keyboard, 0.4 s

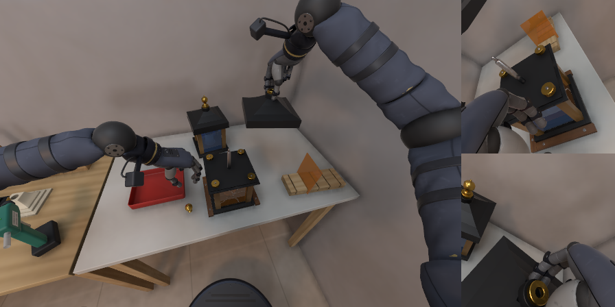R 131 213 485, 0 100 -1, -9 1 100, 30, tips 15 23 124, 24 69 125, 7 68 125, -10 43 56, -22 42 51. L -136 400 282, -1 100 0, -89 -1 -45, 31, tips 15 -25 124, 24 -71 125, 6 -71 125, -10 -40 66, -21 -39 59. Base. Head 0 45. Camera 590, 0 70 71, 100 0 0

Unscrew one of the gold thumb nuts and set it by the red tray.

R> d78 f6 w46 e5 x15 thumb 0 7 -2 index -1 -3 -1 middle -1 -3 0 L> d20 r19 w1 e32 z3
